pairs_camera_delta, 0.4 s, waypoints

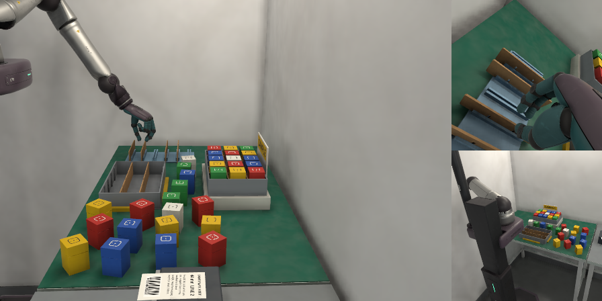R -315 -50 1607, -2 96 29, 100 0 8, 13, tips 14 33 125, 24 61 125, 7 61 126, -10 40 66, -21 39 60. Base. Camera 520, 3 -96 -29

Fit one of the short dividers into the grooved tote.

position x=-1 y=+38 z=+21 rotation rx=+0.2 ry=+0.0 rz=+0.3 grip=-1 thumb thumb_x=+0 thumb_y=+0 thumb_z=+0 index index_x=+0 index_y=+0 index_z=+0 ring ring_x=+0 ring_y=+0 ring_z=-1 little little_x=+0 little_y=+0 little_z=+0 | base forward=+0 left=+0 turn_left=+0.0
